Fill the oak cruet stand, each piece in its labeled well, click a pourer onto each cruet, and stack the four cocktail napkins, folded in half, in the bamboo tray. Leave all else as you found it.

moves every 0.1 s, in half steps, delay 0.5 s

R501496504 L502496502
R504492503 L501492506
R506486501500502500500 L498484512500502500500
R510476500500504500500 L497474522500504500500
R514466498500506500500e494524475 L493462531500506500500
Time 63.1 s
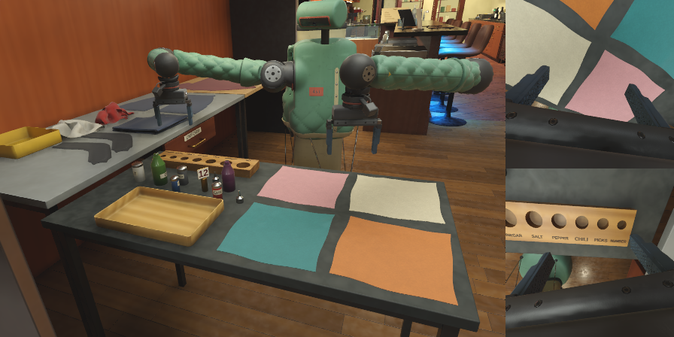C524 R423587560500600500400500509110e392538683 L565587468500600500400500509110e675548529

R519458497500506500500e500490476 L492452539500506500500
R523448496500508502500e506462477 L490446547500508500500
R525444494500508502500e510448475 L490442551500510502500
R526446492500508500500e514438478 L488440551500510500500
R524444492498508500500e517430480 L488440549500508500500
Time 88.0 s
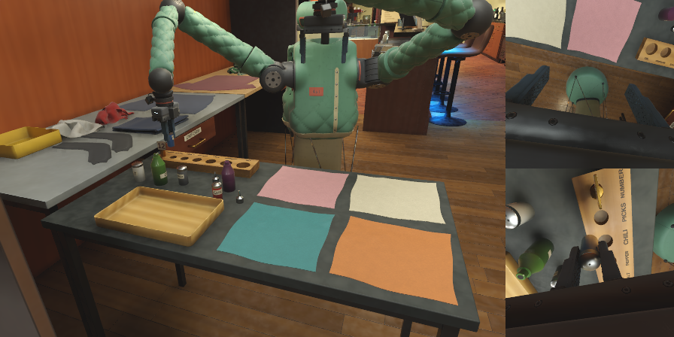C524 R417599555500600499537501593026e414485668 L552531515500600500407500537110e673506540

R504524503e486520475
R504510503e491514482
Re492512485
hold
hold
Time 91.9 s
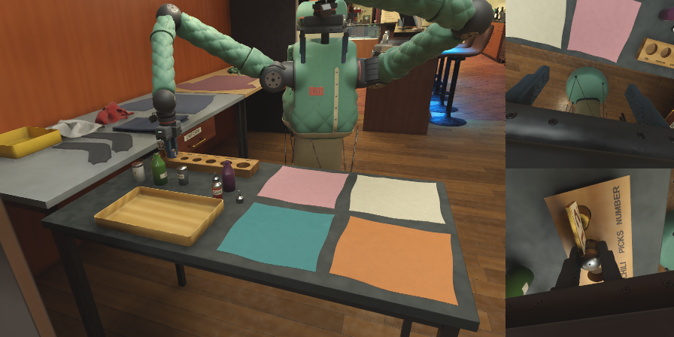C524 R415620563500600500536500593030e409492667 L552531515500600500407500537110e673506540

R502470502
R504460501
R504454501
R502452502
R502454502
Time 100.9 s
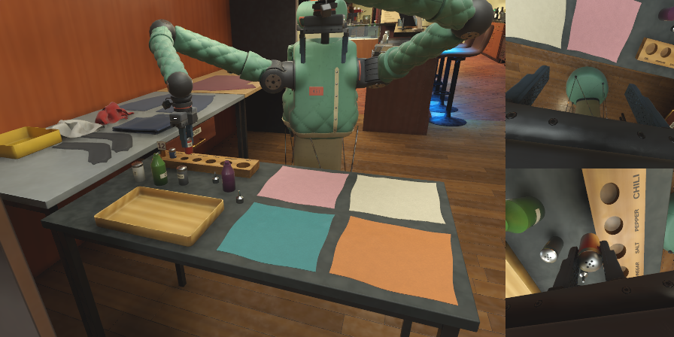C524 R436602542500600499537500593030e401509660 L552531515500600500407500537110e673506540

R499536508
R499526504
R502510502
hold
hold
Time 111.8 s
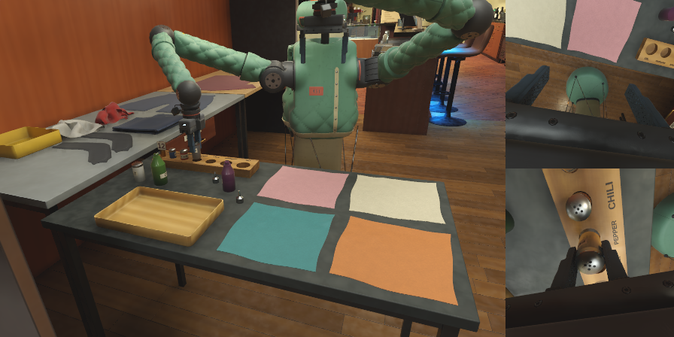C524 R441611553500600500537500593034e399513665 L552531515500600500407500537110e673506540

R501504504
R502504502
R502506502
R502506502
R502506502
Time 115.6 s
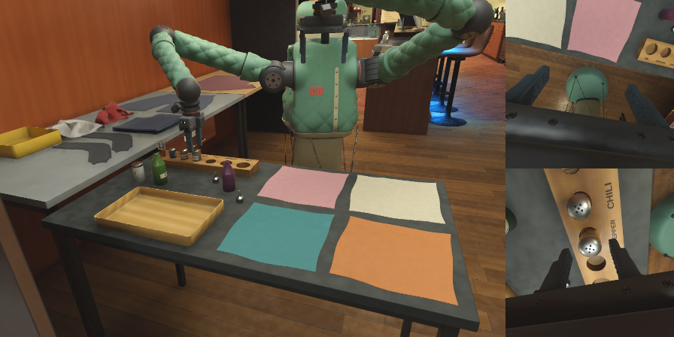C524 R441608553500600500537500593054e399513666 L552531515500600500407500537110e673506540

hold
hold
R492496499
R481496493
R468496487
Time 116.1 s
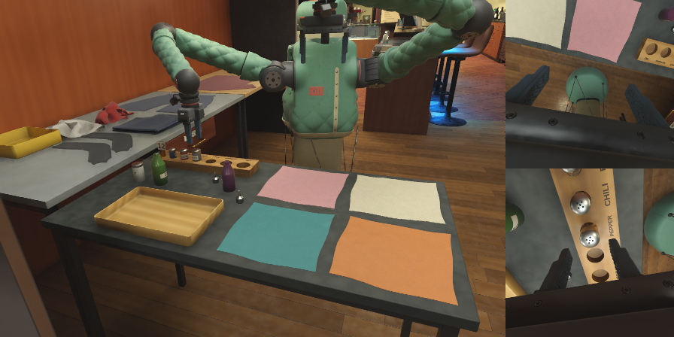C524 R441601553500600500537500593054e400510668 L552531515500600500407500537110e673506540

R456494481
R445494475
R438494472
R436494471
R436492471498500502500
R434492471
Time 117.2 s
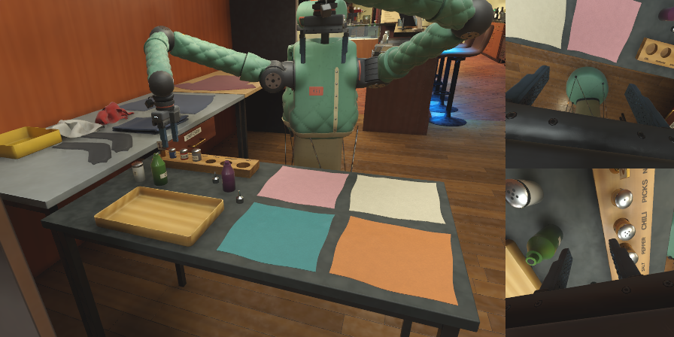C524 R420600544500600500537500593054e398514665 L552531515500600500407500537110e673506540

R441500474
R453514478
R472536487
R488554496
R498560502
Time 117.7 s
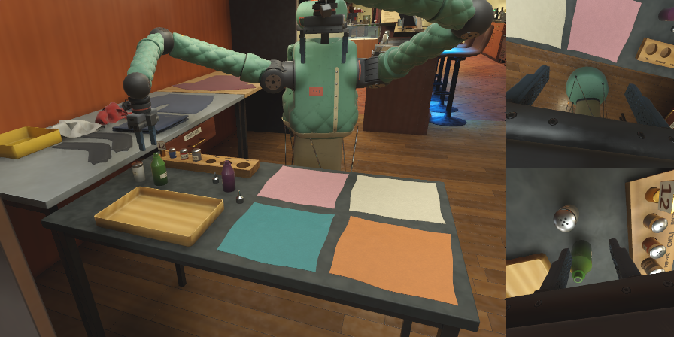C524 R400600534500600500537500593054e398515660 L552531515500600500407500537110e673506540

R501552504
R503538505
R504524503500498500500
R502516502
R502512502
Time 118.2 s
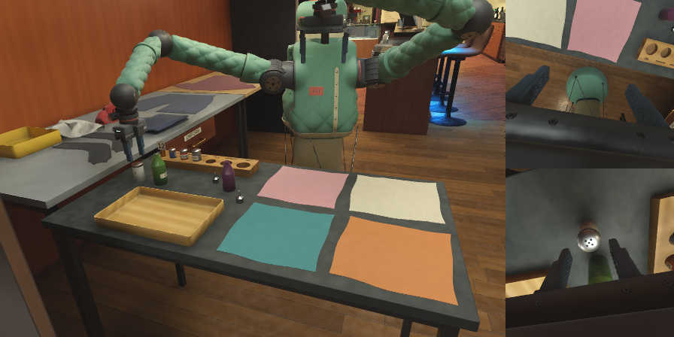C524 R391609530500600500537500593054e398517653 L552531515500600500407500537110e673506540

R502508502
R502504502
hold
hold
hold
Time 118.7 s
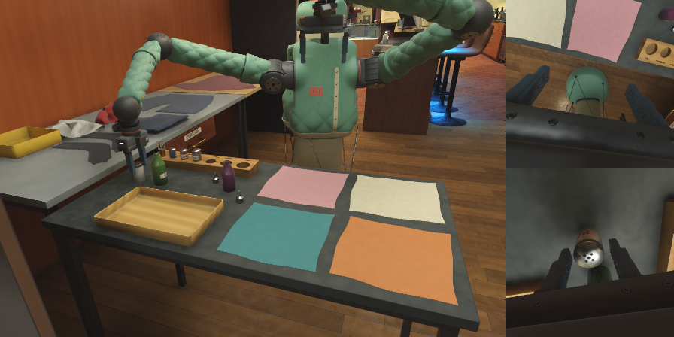C524 R391618530500600500536500593054e397520651 L552531515500600500407500537110e673506540

hold
R502496502500500500494
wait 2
R501494504500500502494
hold
R502494502500500500494
R502496502
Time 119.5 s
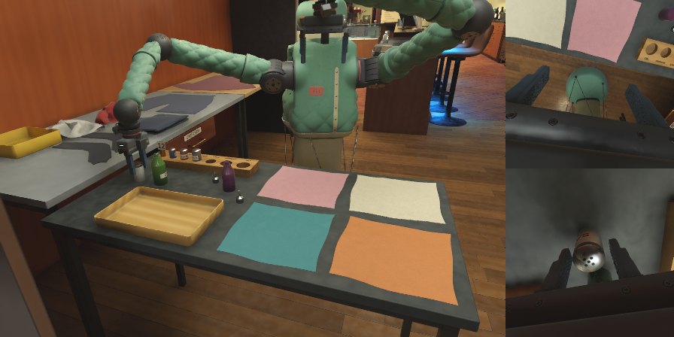C524 R391620530500600500536500593054e397521650 L552531515500600500407500537110e673506540

R502496502500500500494
hold
hold
hold
hold
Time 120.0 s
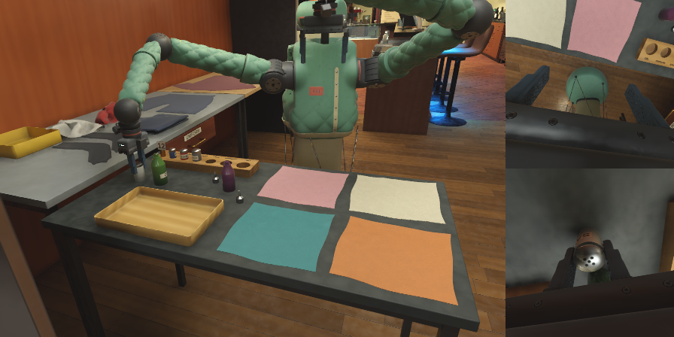C524 R391620530500600500536500593039e397521650 L552531515500600500407500537110e673506540

R502486502
R501476504
R501460504
R501448504
R502434502
R504428503
R506426503
R511434506
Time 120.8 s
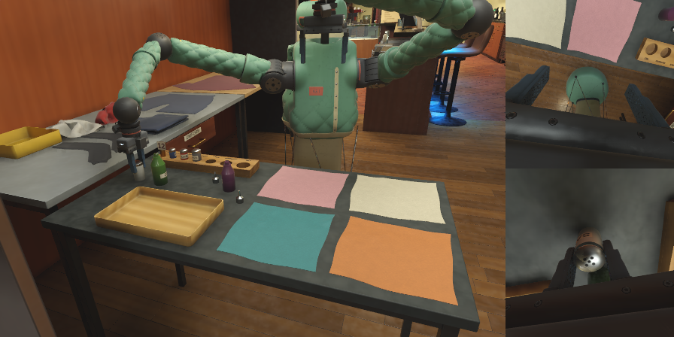C524 R391618530500600500536500593038e397520651 L552531515500600500407500537110e673506540

R523446508
R537462512
R552476516
R564488520
R570494521
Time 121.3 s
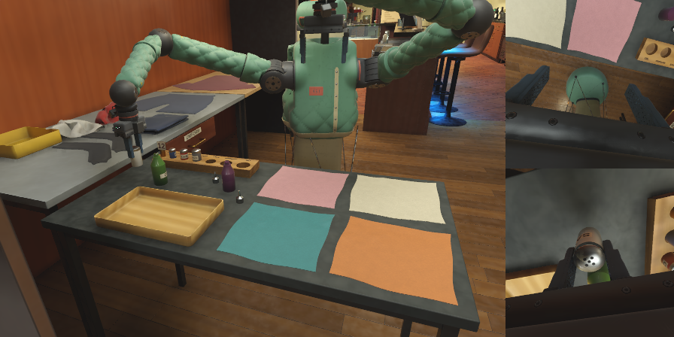C524 R391603530500600500536500593038e399516654 L552531515500600500407500537110e673506540

R570496521
R570496521500502500500
R568496521
R570494521
R570496521
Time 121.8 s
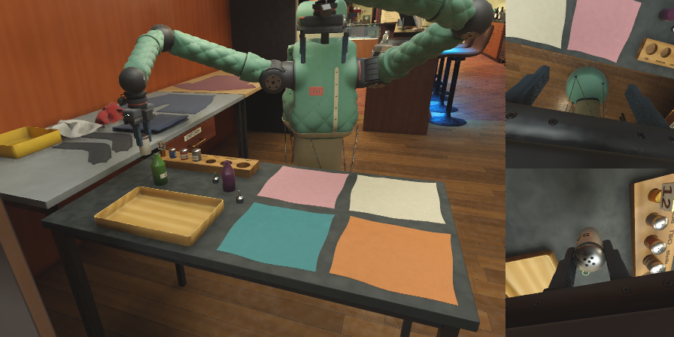C524 R402595533499600500536500593038e400512658 L552531515500600500407500537110e673506540

R570494521
R570494521
R570494521
R570496521
R570496521
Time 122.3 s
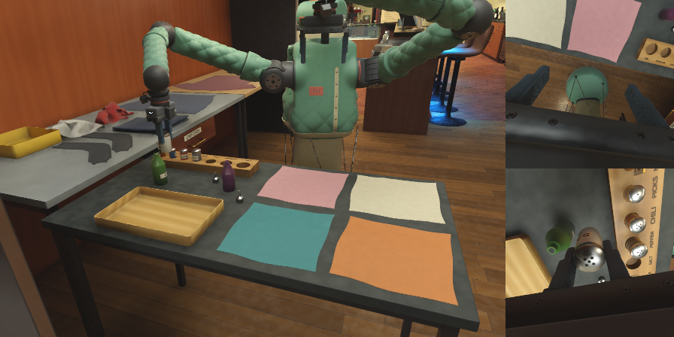C524 R420595538499600500537501593038e401509660 L552531515500600500407500537110e673506540

R568498521500500498500
R566500521
R558506517
R544522513
R529538511
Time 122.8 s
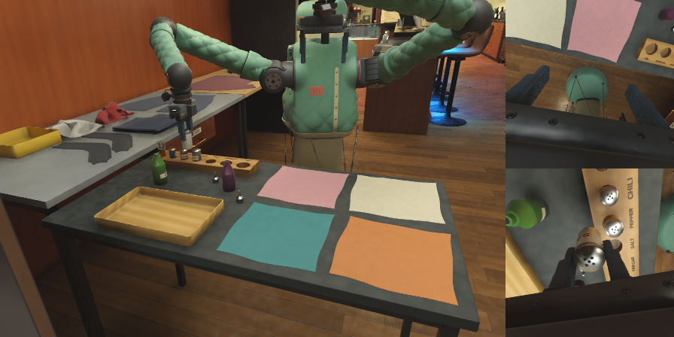C524 R438595543499600500537501593038e403504660 L552531515500600500407500537110e673506540

R515544506
R506544503
R502534502
R502522502
R502508502
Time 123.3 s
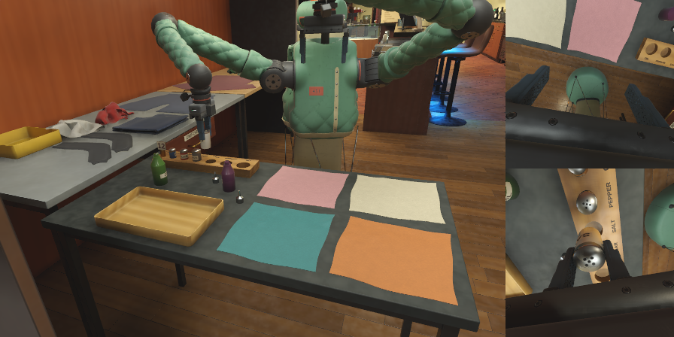C524 R453598547500600500537500593038e405501656 L552531515500600500407500537110e673506540

hold
R502496502
hold
hold
R502498502
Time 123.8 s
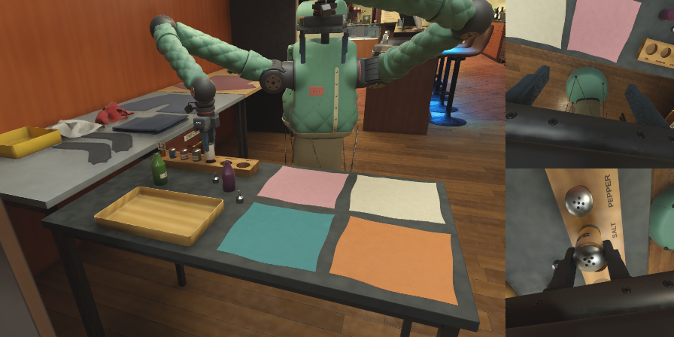C524 R455608547500600500537500593038e404503652 L552531515500600500407500537110e673506540

R504500503
R504502503
R502502500
R502502502
R502502502
R502504502
R502504502
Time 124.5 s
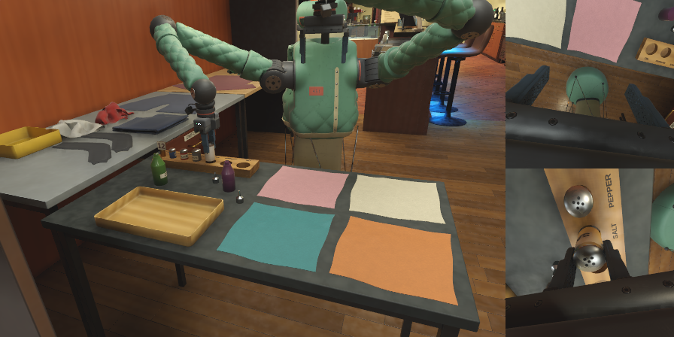C524 R455609547500600500537500593038e404503652 L552531515500600500407500537110e673506540

R502504502
R502504502
R502504502
R502504502
R502504502
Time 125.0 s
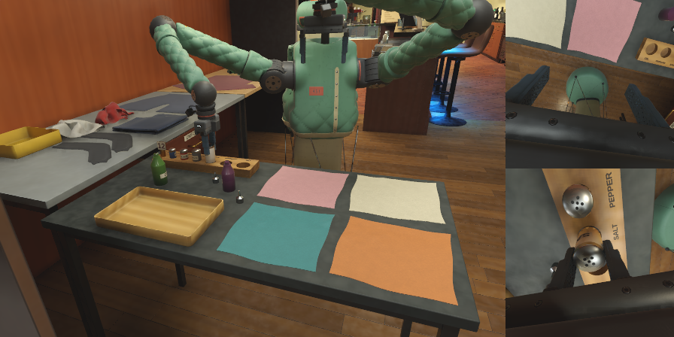C524 R455611547500600500537500593038e404504651 L552531515500600500407500537110e673506540

R502504502
R502504502
R502502502
R502502502
R502504502
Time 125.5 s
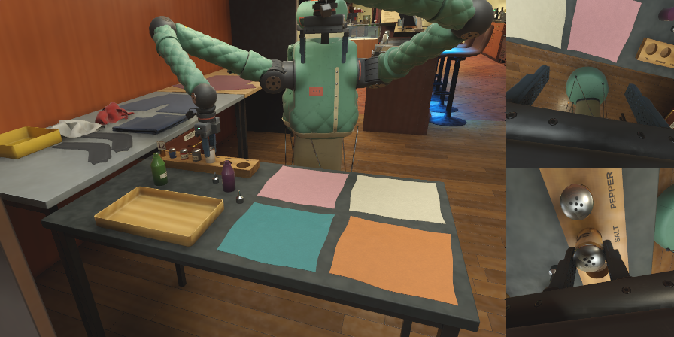C524 R455614547500600500537500593038e404504650 L552531515500600500407500537110e673506540

R502504502
R502502502
R502500502
hold
hold
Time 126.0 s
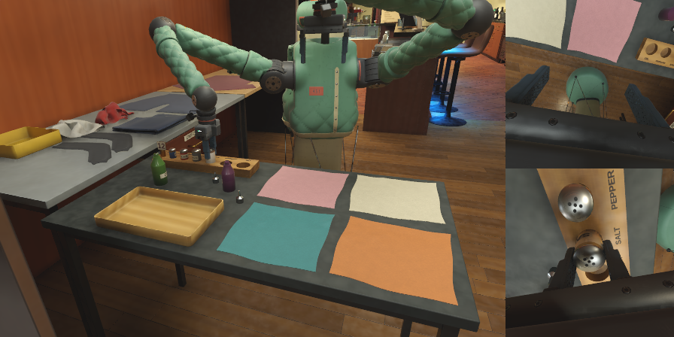C524 R455616547500600500537500593038e404505649 L552531515500600500407500537110e673505540

R502496502
hold
hold
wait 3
R502496502500500500522
hold
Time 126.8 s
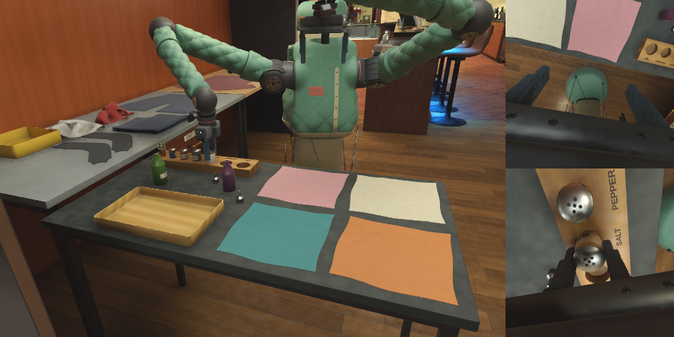C524 R455617547500600500537500593038e404505648 L552531515500600500407500537110e673506540

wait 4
R500492502
R500482502
R502468502
R502458502
R502452502
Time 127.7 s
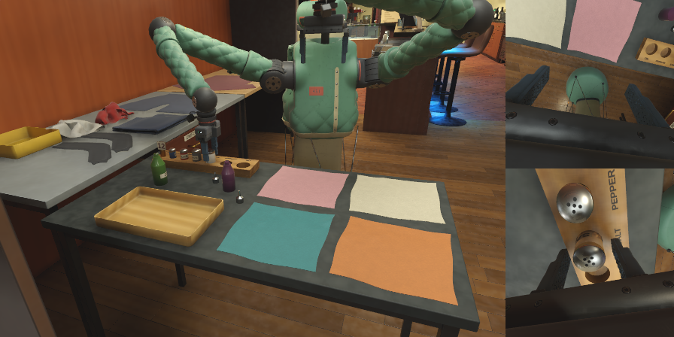C524 R455617547500600500537500593060e404505649 L552531515500600500407500537110e673505540

R502450502
R502456500
R502464500
R502476502
R502486502
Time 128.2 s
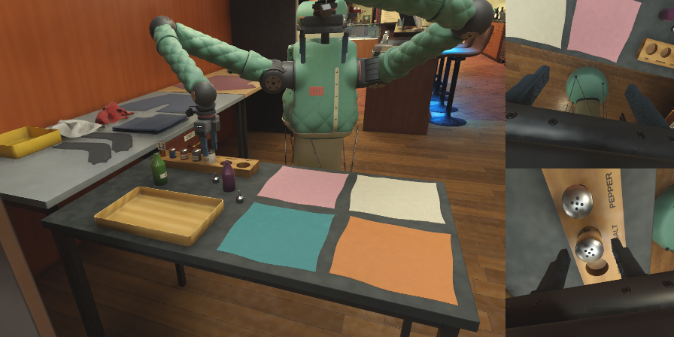C524 R455610547500600500537500593060e404504651 L552531515500600500407500537110e673505540

hold
hold
hold
R505496495
R511494483
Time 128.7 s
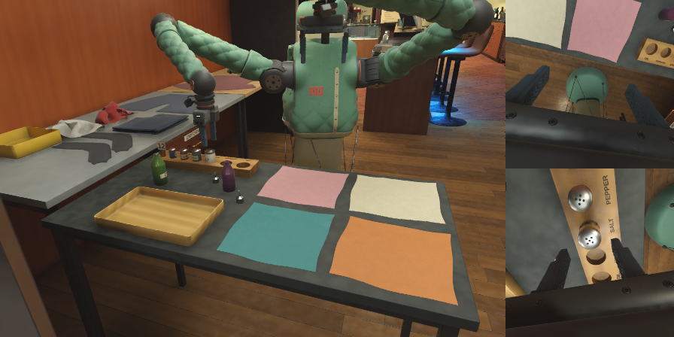C524 R455602547500600500537500593060e405501654 L552531515500600500407500537110e673506540

R517494470
R523494459
R527492448
R530490440
R532490438
R532490438
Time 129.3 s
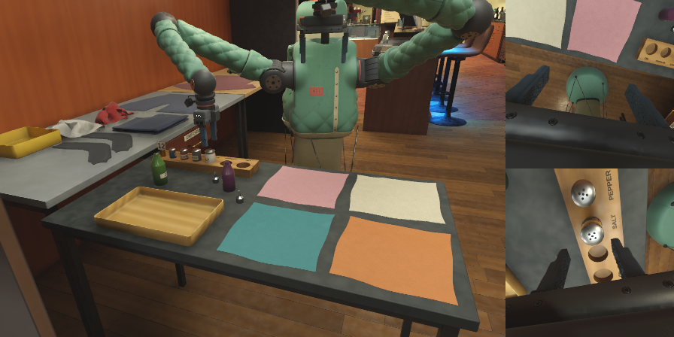C524 R456601544500600500537500593060e406500652 L552531515500600500407500537110e673506540

R530490438
R530492438
R530492438
R532490438498500500503
R532492438
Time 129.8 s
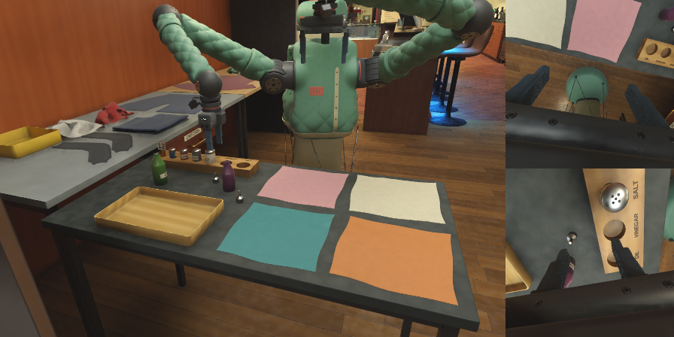C524 R463600529500600500537500593060e413494636 L552531515500600500407500537110e673505540

R529498446
R521514459
R512534474
R506552489
R505560497
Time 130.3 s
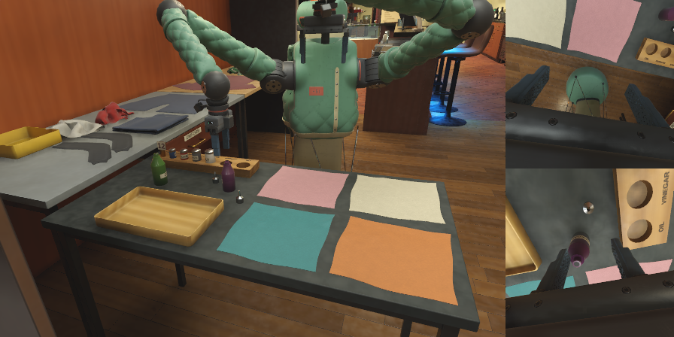C524 R471599512500600500537500593060e423490619 L552531515500600500407500537110e673505540

R502558502
R502550502
R502536502
R502526502
R502516502
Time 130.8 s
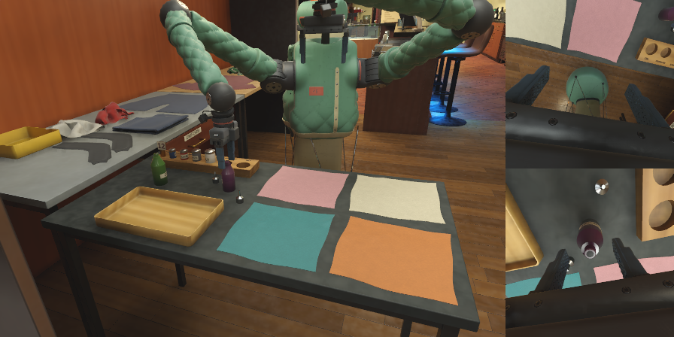C524 R474608504500600500537500593063e428492607 L552531515500600500407500537110e673505540

R502512502
R502508502
R502506502
hold
hold
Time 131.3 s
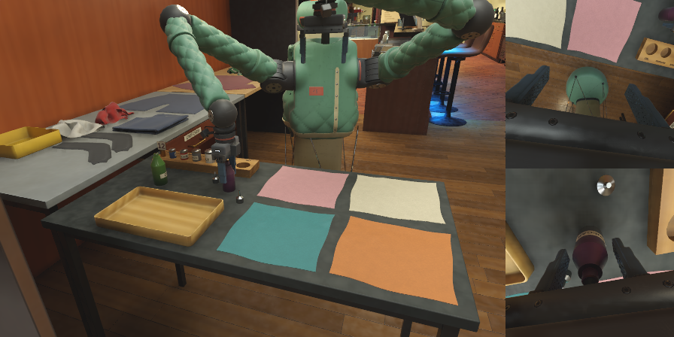C524 R475619503500600500537500593063e429496602 L552531515500600500407500537110e673505540

hold
R502496502500500500494
hold
R502498502500500502494
hold
R502496500500500500494
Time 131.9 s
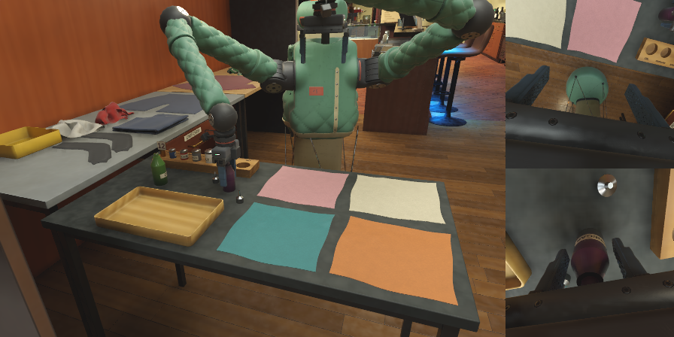C524 R475621504500600500537500593063e429497601 L552531515500600500407500537110e673505540

hold
R502496502500500500494
hold
R502496502500500500494
hold
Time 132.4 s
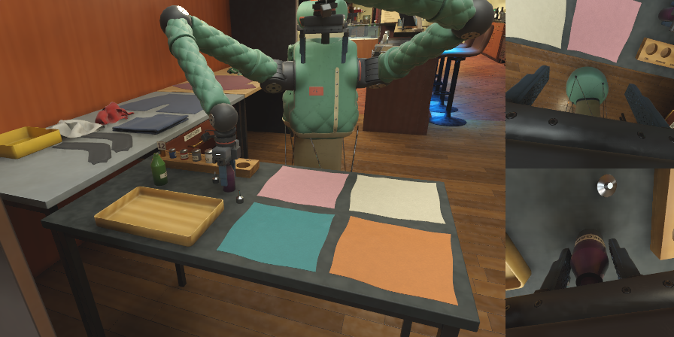C524 R475622504499600500537500593047e429497600 L552531515500600500407500537110e673505540

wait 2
R502486502
R502476502
R502460502
R502448502
R501440506
R500442514e494494515
R498452528e486498522
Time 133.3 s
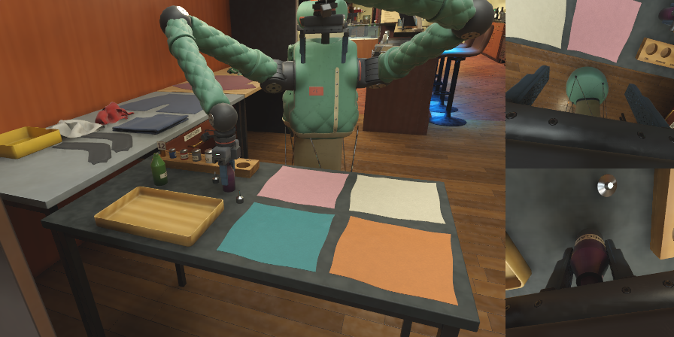C524 R475621504500600500537500593044e429497601 L552531515500600500407500537110e673505540

R495466544
R493482556
R494490566
R493494570
R493496572
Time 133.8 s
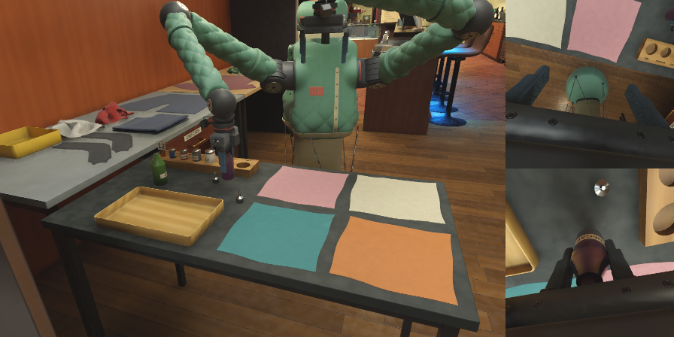C524 R474609505500600500537500593044e428492607 L552531515500600500407500537110e673505540

R493496572
R493496570
R491496569
R493498568
R496506552
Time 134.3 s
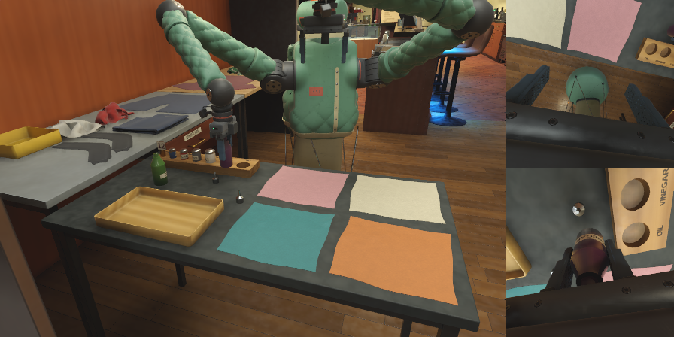C524 R473605519500600500537500593044e421491620 L552531515500600500407500537110e673505540

R497516532
R500520514
R501520506
R502510502
hold
